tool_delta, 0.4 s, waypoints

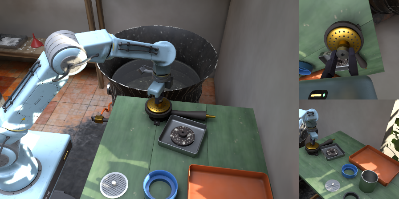R 44 661 751, 0 100 -1, 43 0 90, 28. Camera 759, 0 67 74, 100 0 0

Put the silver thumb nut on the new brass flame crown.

R491495502500500603472
